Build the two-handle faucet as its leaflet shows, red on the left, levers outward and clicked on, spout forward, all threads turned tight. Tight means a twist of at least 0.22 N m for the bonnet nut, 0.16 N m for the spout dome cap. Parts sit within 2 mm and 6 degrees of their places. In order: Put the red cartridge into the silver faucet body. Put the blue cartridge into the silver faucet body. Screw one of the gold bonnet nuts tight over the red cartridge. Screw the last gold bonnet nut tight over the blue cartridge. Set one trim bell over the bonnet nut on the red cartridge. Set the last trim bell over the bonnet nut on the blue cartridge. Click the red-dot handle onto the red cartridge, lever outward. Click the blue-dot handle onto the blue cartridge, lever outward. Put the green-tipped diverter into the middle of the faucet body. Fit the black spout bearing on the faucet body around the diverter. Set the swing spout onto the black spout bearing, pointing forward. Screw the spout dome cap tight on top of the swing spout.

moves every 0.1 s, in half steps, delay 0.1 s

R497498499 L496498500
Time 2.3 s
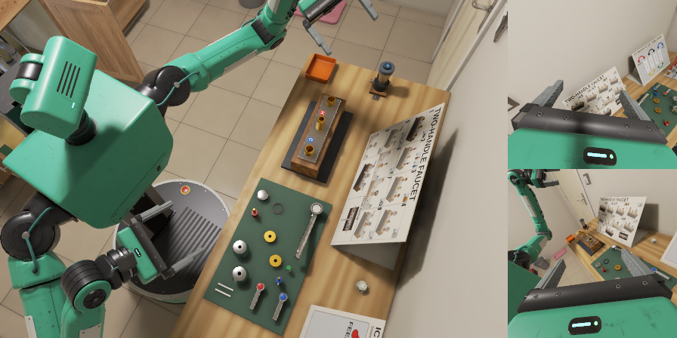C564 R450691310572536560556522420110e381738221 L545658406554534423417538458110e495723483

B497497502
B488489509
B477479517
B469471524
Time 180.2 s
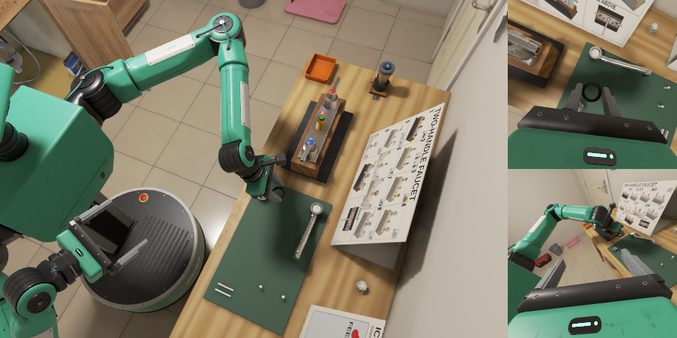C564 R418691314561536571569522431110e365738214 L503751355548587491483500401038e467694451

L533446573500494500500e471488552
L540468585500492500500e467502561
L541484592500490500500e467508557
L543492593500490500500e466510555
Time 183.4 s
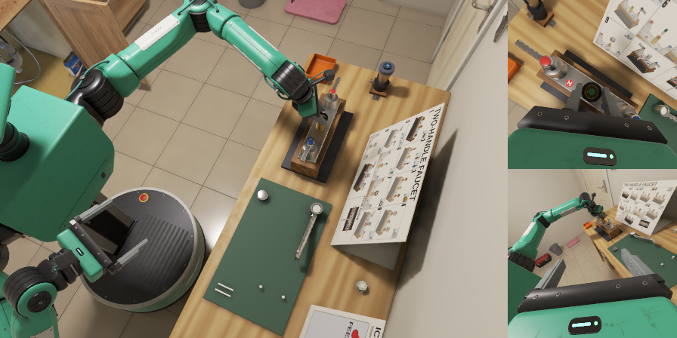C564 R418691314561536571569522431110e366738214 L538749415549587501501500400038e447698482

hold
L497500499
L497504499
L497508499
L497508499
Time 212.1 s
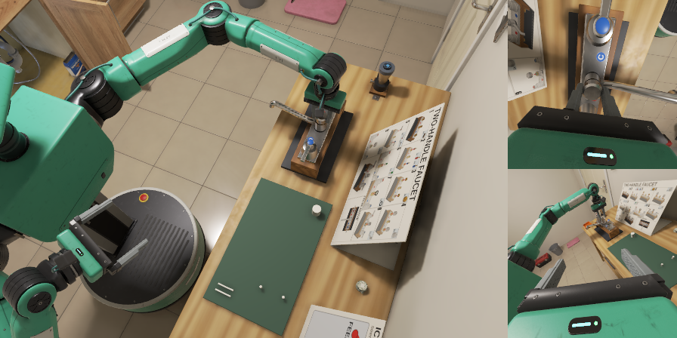C564 R418691314561536571569522431110e366738214 L536750415500600500415500552036e459696467

L498500501499600498500
L498500501499602498500
L500500500499600498500
L500500500499600498500
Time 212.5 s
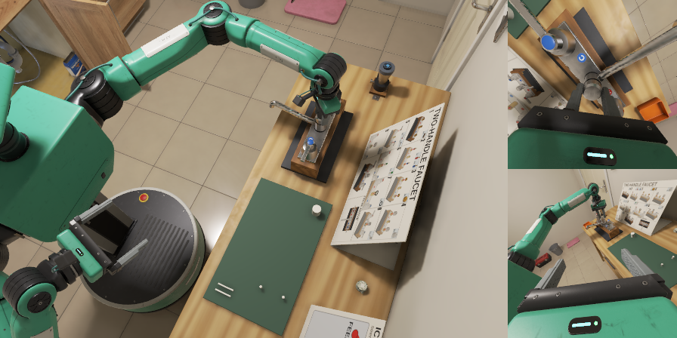C564 R418691314561536571569522431110e366738214 L536750415499600500476500597036e459696467

L500500500499594498500
L500500500499558498500
hold
hold
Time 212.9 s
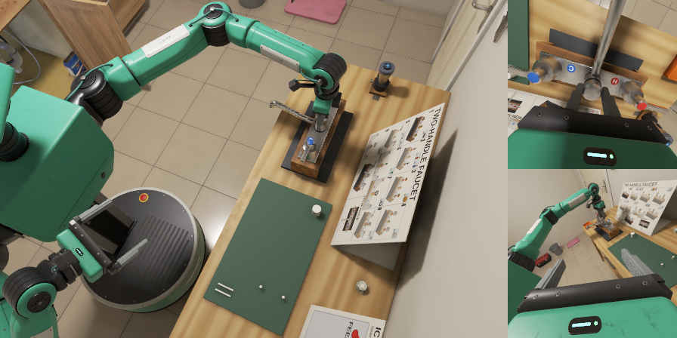C564 R418691314561536571569522431110e366738214 L536750415499600501529500596036e459697466

hold
L497498499500500500500
hold
hold
hold
L497496499500500500500
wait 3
L497498499500500500511
hold
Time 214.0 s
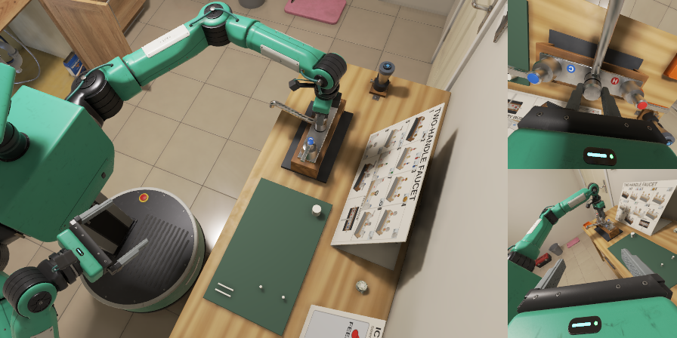C564 R418691314561536571569522431110e366738214 L536750415499600501530500595036e459697467

hold
hold
L497496499499490498500
L497496499499450498500
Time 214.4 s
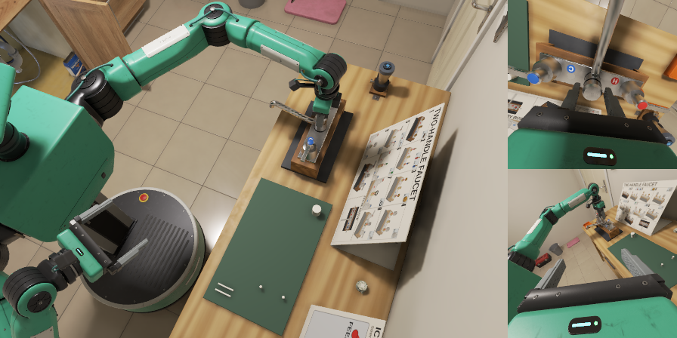C564 R418691314561536571569522431110e366738214 L536750415499600500529500596047e459697466

L498498501499410498500
L500498500500396500500
L497498499498394501500
L497498499500394500500e501496497
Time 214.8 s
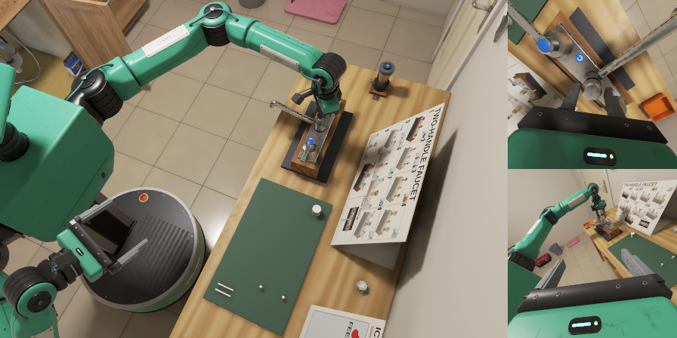C564 R418691314561536571569522431110e366738214 L537750416500600500464500593047e459698467

L497498499500394500500
L497498499500396500500
L497498499500394500500
L497498499500394500500e503494494
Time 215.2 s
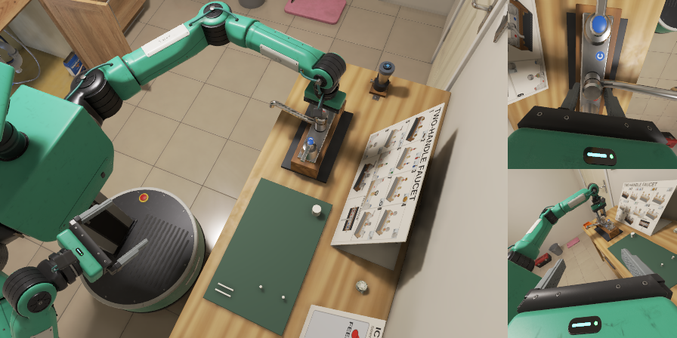C564 R418691314561536571569522431110e365738214 L536750416500600500408500538047e459697467

L497498499500394500500
L497494499500392500500
L497496499500394500500
L497498499500394500500
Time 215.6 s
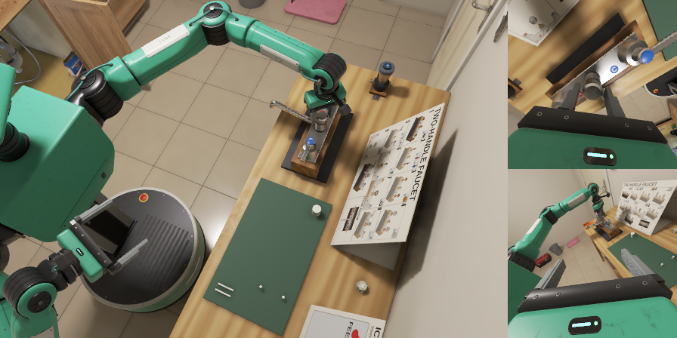C564 R418691314561536571569522431110e366738214 L536750415500600500409500459047e459697467

L497498499500394500500e503496494
L497498499500396500500
L497496499500394500500
L497496499500394500500
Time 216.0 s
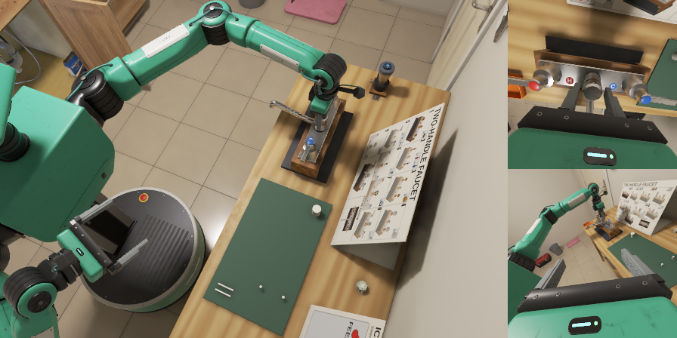C564 R418691314561536571569522431110e366738214 L536750415500600500467500406047e459696467

L498498501500394500500
L497498499500394500500e501496497
L497496499500394500500
L497496499500394500500
